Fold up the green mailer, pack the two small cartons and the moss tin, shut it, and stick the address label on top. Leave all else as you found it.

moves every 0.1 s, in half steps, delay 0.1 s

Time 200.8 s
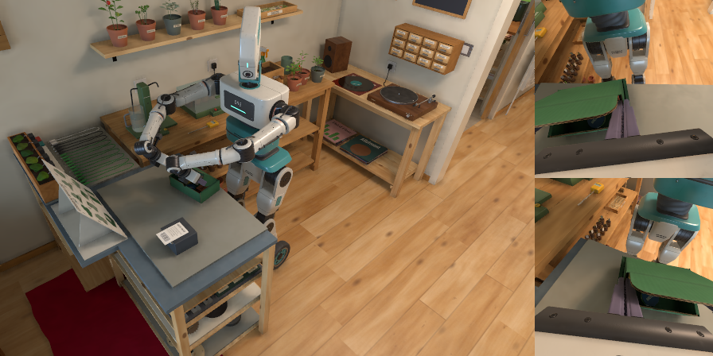C539 R400796632536579550583497444002e388729671 L439796604536579550579502439002e488730582

L500502500500500500500
R500500500
hold
L500502500500500500520
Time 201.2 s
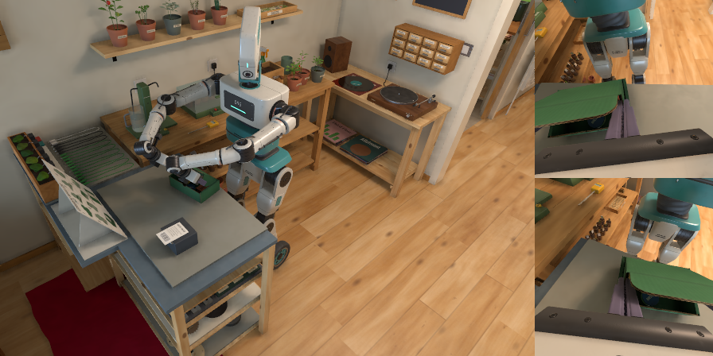C539 R400796631536579550583498444002e388729670 L439796604536579550580502440002e488730582

hold
hold
hold
hold
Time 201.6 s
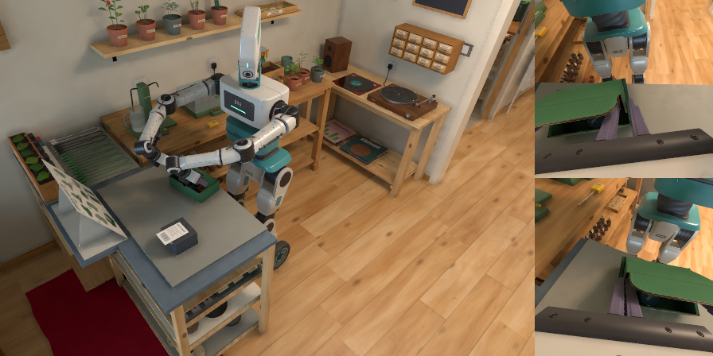C539 R400796631536579550583498444002e388729670 L439797604536579550580502440022e488731582

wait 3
L496488491
L488468473
L503464460504494499518
L534476456513486495500
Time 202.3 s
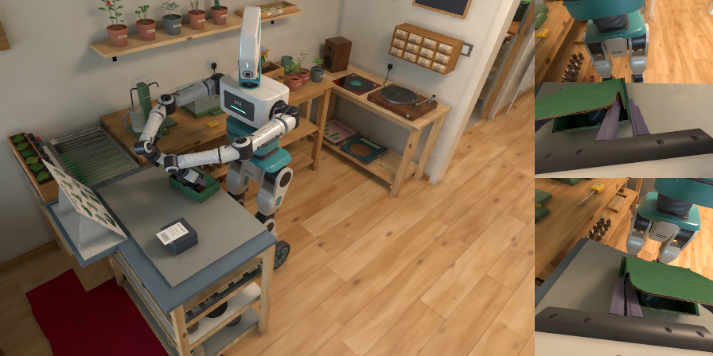C539 R400796631536579550583498444002e388729670 L437792600535579551580503440022e486729583

L544484469524472491500
L526486495536460487500
L510488512543454483500
L503488515543452483500
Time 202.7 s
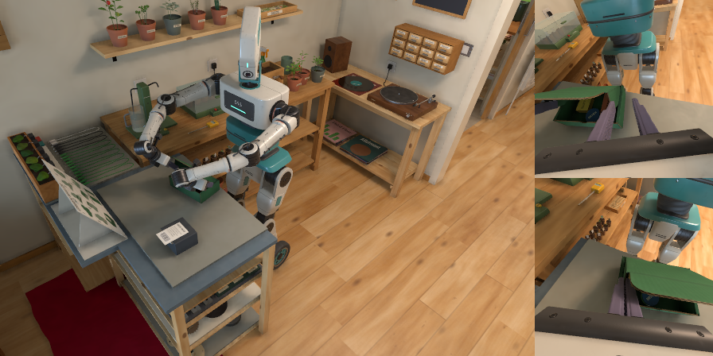C539 R400796631536579550583498444002e388729670 L444788596525563574592507462040e494732577

L501486513543452483500
L500484510545452483500e562540477
L498484510545450483500e579542474
L498484508543450483500
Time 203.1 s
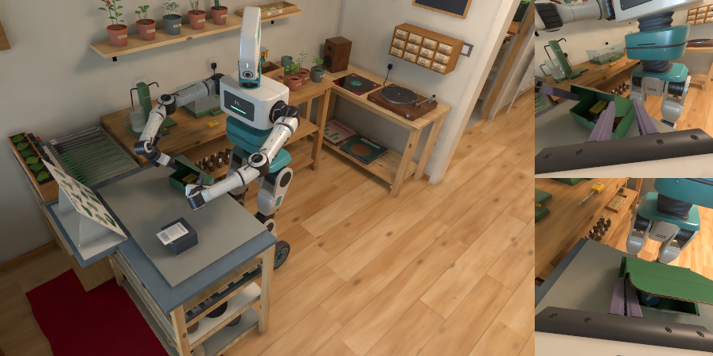C539 R400796631536579550583498444002e388729670 L444785598495528596600498505040e509745572

L499484504542452485500
L498486502544452485500
L496486499544450485500
L497486497542450485500
